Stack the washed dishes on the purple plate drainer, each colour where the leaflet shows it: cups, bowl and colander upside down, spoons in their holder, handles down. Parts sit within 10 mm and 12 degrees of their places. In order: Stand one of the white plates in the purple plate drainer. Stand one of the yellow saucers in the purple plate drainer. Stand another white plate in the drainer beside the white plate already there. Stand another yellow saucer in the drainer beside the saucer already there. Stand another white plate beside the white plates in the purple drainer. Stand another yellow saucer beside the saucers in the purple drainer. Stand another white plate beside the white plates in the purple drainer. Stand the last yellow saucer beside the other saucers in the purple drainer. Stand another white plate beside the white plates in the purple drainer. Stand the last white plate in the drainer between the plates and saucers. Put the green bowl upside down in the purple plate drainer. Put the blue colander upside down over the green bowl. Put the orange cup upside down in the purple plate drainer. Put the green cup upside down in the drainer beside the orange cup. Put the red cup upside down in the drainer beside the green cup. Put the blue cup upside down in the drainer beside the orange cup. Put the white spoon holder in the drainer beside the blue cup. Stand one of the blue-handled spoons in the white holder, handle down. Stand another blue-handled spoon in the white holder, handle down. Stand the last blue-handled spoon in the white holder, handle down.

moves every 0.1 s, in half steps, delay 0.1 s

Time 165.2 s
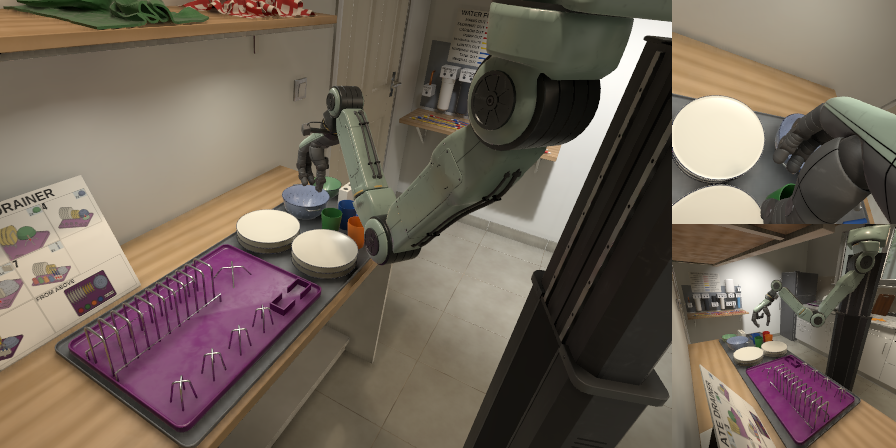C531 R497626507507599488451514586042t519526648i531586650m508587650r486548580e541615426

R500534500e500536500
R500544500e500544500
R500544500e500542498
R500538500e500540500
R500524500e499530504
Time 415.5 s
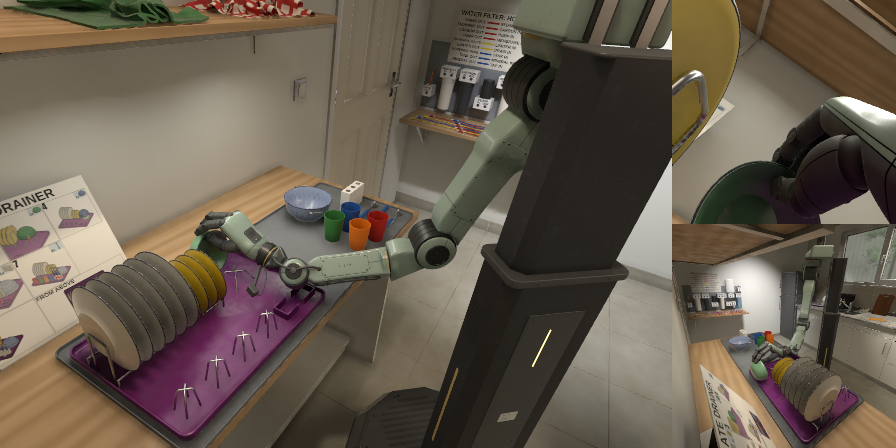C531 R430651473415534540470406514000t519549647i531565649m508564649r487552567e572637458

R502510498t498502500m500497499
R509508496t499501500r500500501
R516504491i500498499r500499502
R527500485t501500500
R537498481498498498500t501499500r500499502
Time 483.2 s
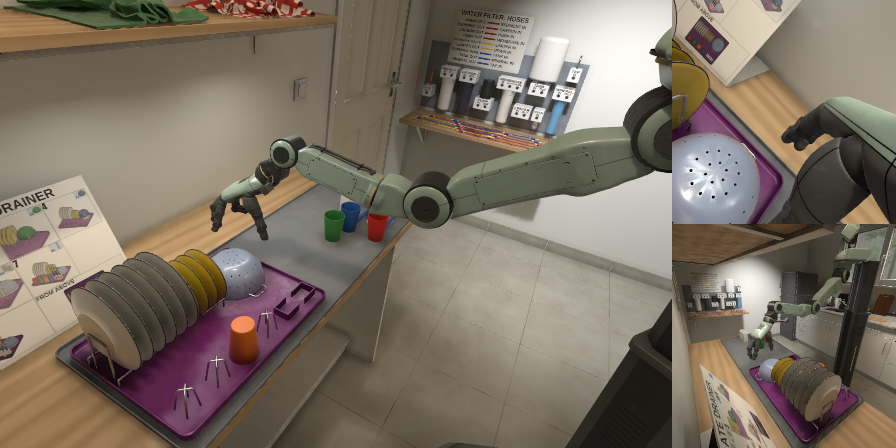C531 R451650479498600496404499529114t519490648i531621651m508625650r486549579e560599441

R506496530474514550500t500511500i500493499m500490500
R513490535472520560500t500511500m500489500
R519488538473526564500t500511500i500495499m500489500
R525490536479532561500t500506500i500493500m500489500
R528492534485536556500t500505500i500490500m500495500
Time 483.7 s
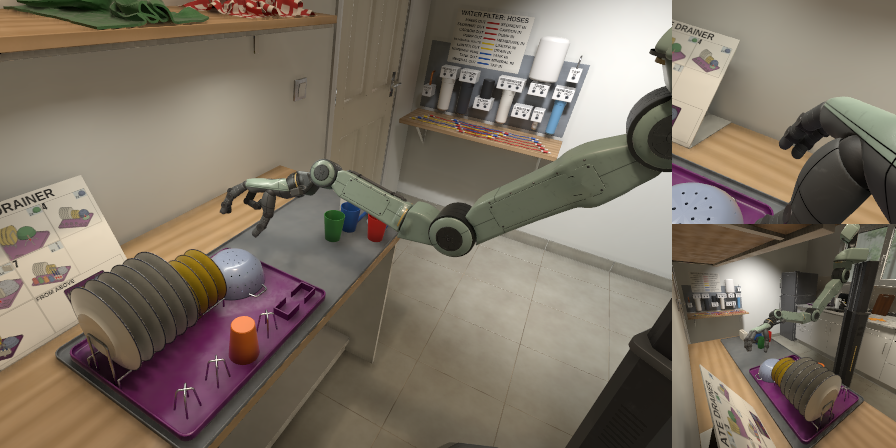C531 R452647487448583481421462549082t520508649i530610650m508609650r486549579e578617442

R529496530492536549500i500496500m500495500
R533498527499536545500i500497500m500496500
R536498524502536539500i500501500m500499500
R535500519502530531500m500499500
R531498510503522525500i500497500m500499500
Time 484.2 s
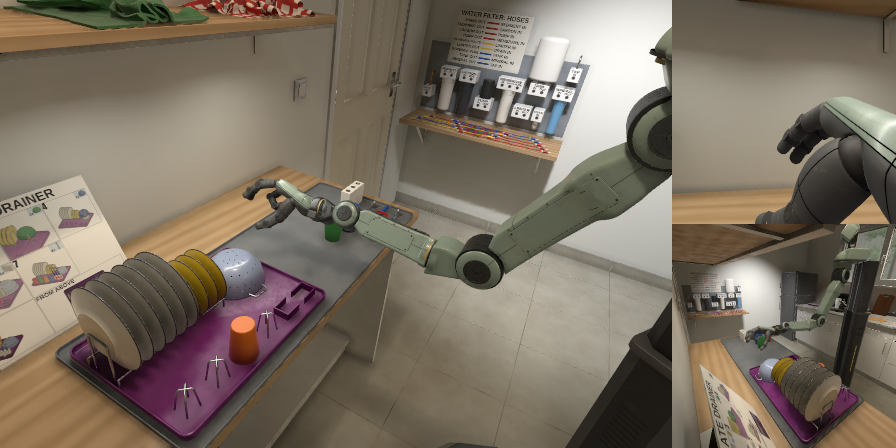C531 R460644496415553502463439570072t520511649i530603650m508602650r486549579e594630433

R527498508504520519500t500504500i500499500m500497500
R527500508505518517500t499500500i500501500m500499500
R527500508505520517500t500499500i500499500
R535498507504522521500t500498500
R553498509500528529500
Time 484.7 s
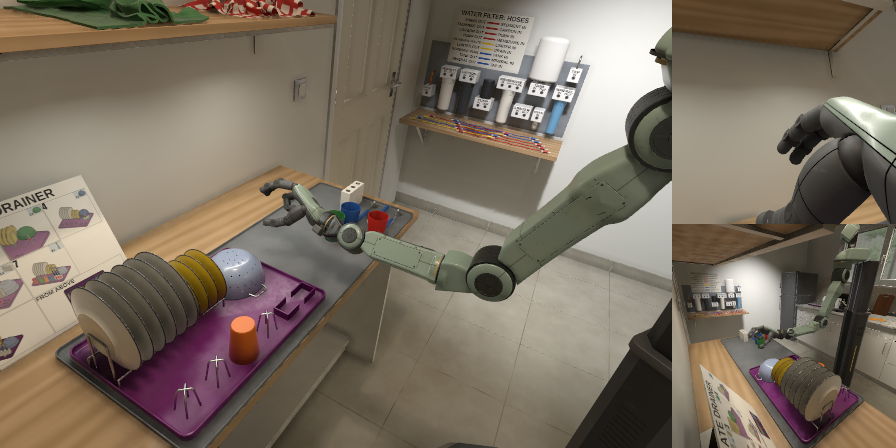C531 R468642499409536521489431572071t519512649i530602650m508601650r486549579e599634428

R567500510497536534500
R578504508492542537500
R586512509484546540500
R588520510476548538500
R586532507470552535500
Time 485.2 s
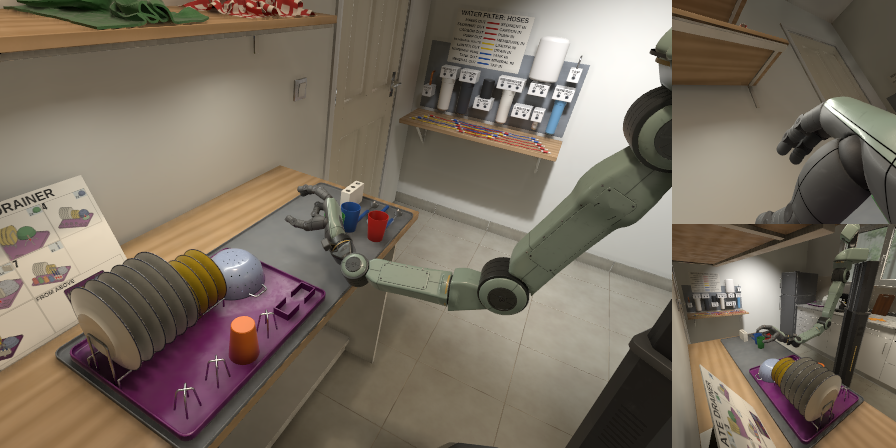C531 R490643503415509553539443572070t519512649i530601650m508601650r486549579e604637421

R585542505465556530500
R581552502462558527500
R576560497458558526500
R565562493456552524500
R551554492462546519500
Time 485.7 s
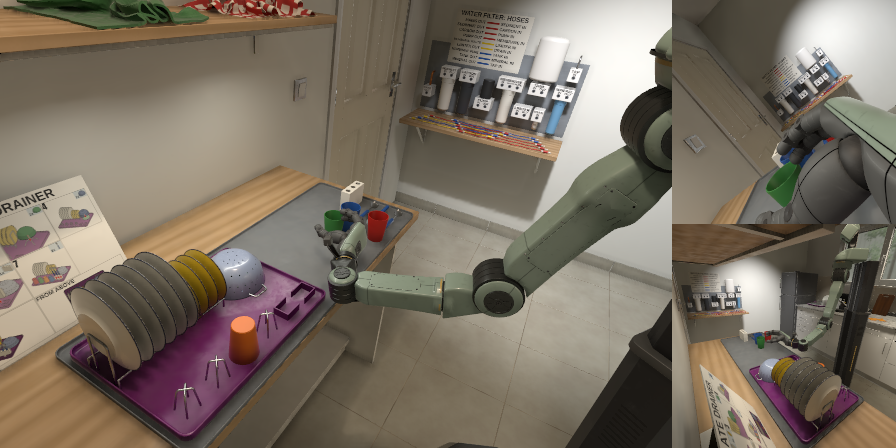C531 R514657505450514585584484552070t519512649i530601650m508601650r486549579e599636418

R533540490471534512500
R518524493480520506500
R507508497489510502500
R502500500
hold
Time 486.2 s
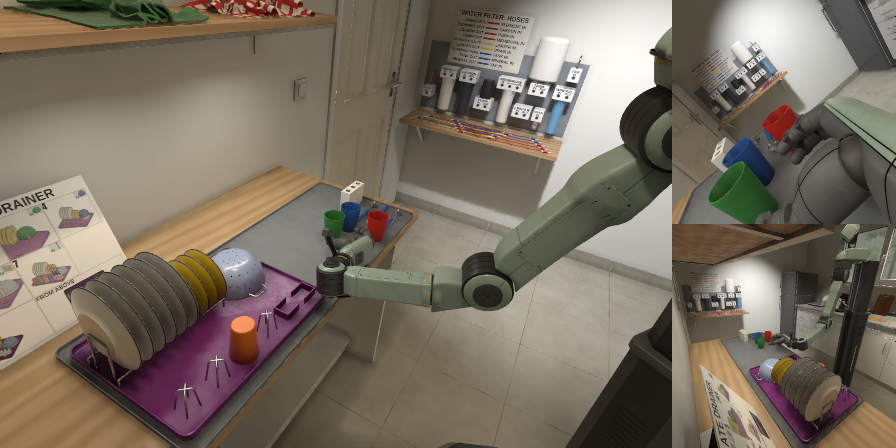C531 R522665503468528591594500534070t519512649i530601650m508601650r486549579e592633418

hold
hold
R496504507
R493508517
R490512529
R486516538500498502500
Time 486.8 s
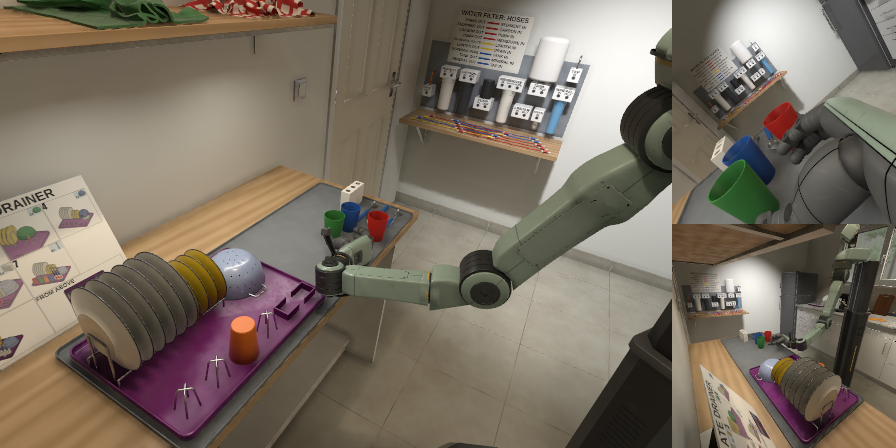C531 R521666505468528591594499534070t519512649i530601650m508601650r486549579e590631419

R486516540
R486514538
R487508532
R490504529
R491502525
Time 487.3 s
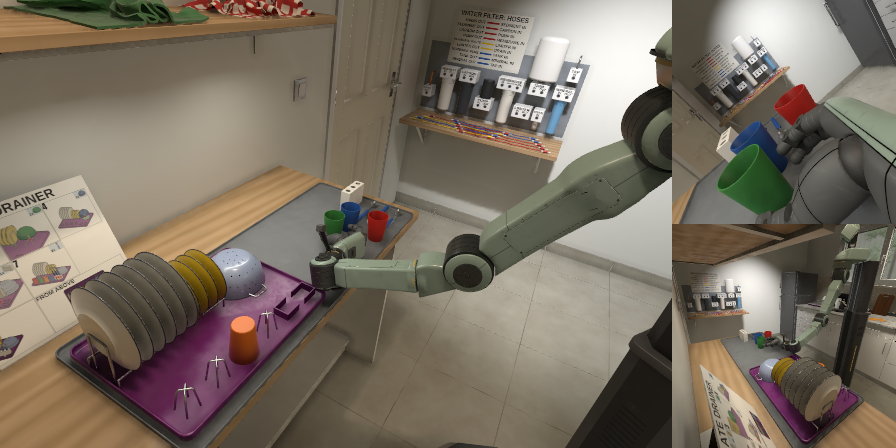C531 R517670515467527590594500534070t519512649i530601650m508601650r486549579e582626426

R492500521
R495500515
R496500511
hold
hold
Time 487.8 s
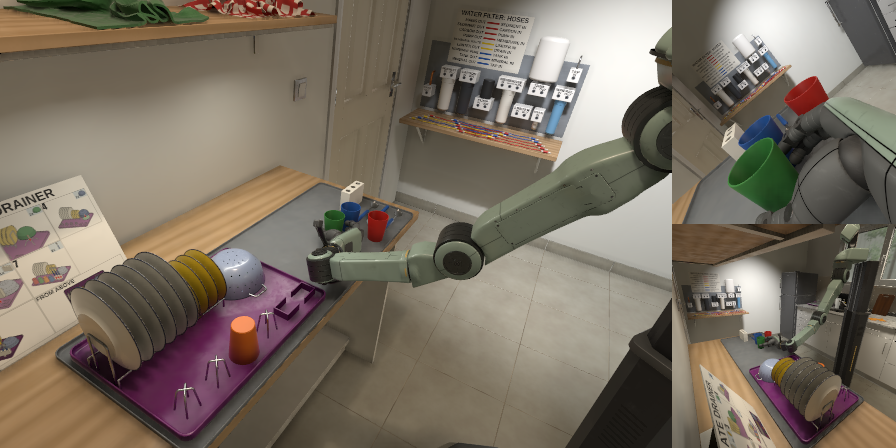C531 R516670521467527590594500534070t519512649i530601650m508601650r486549579e578622429

hold
Rt500504500i500498500m500496500
Rt500505500i500496500m500495500
Rt500505500i500496500m500495500
Rt500504500i500496500m500495500
Rt500504500i500495500m500495500
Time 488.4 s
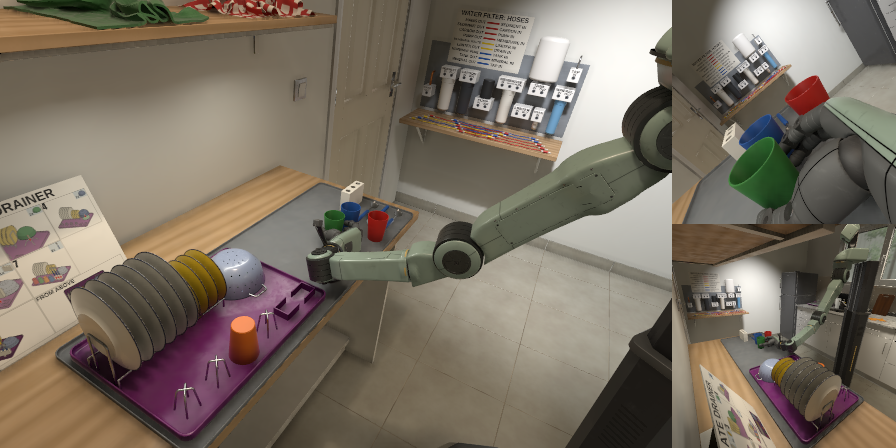C531 R515670521467528590594500534062t519516649i530598650m508596650r486549579e578621429

Rt500504500i500495500m500495500
Rt500504500i500495500m500495500
Rt500504500i500494500m500495500
Rt500499500i500499500m500499500
Rt500504499i500498499m500498499
Rt501510499i500496499m500497499r500500497
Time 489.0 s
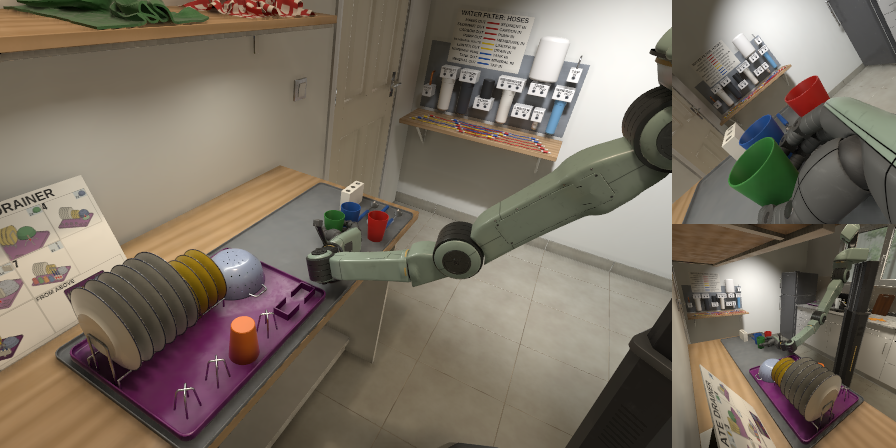C531 R516670521467528590594500534053t519519649i531591651m508589650r486549579e578621429

Rt501514498i500494499m500495498
R500494500r500500496
R500486498t501513498i499493499m500493498r500500497
R498476491501498496500i499492499m500493499r500500497
R493464482502494492500r500501497
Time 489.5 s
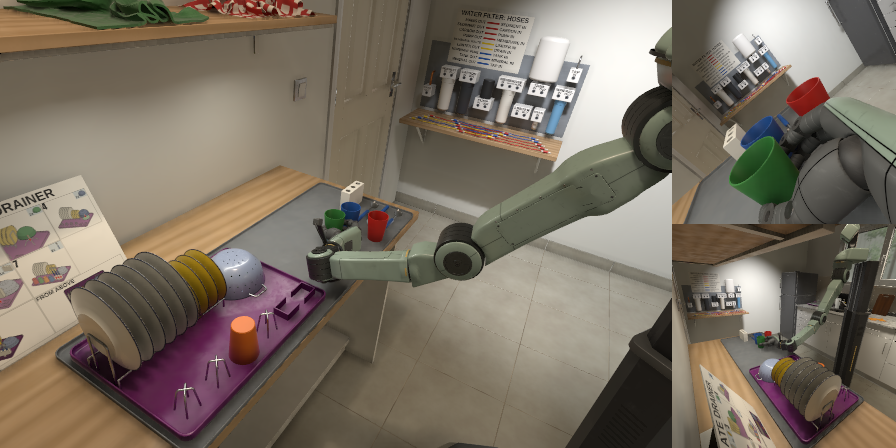C531 R515669521467528590594500534051t519521648i531591650m508589649r486549575e579622429

R487458465506486483500r500501497
R475462442510476469500
R465468421513468458500r500501497
R456472407517462448500
R451474400521458445500r500501497
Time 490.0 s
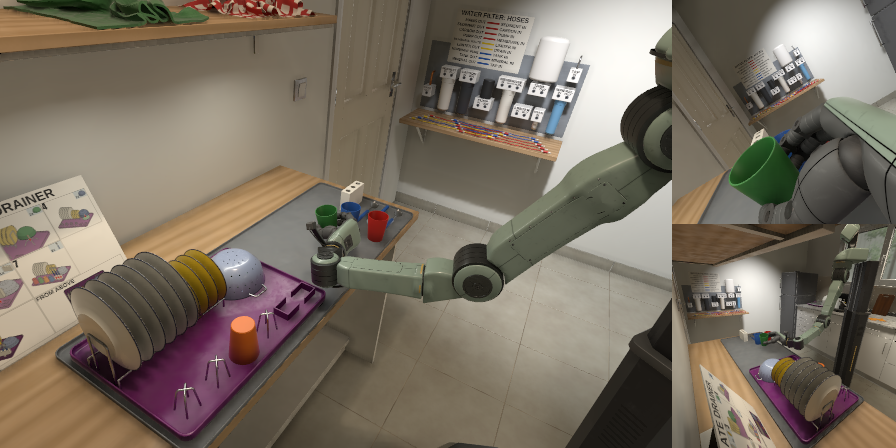C531 R509659507458532585584477550050t520521648i531591650m508589650r486550571e589631420

R451474400524458444500
R451474400528460442500
R449472398530462443500
R448474396532462445500
R450474396535464446500
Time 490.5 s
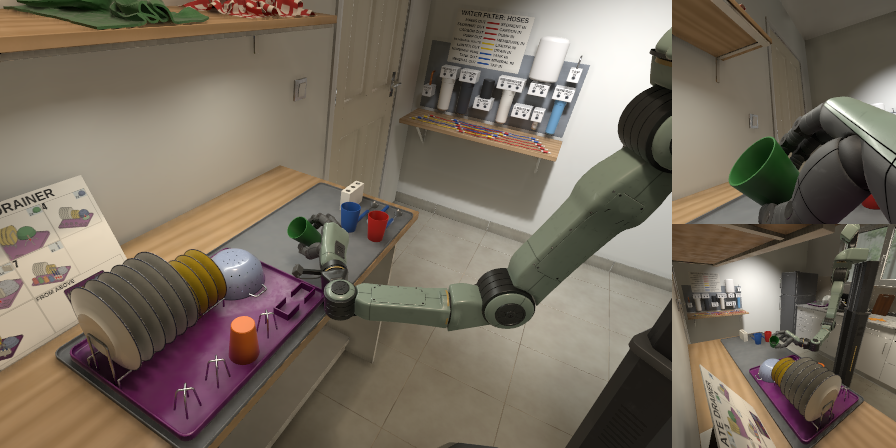C531 R495652479449541575535430562050t520520648i531591650m508589650r486551568e601637410

R450474396539466447500
R450474396543466450500
R450474394544466452500
R450476392546466452500
R451478390550468455500
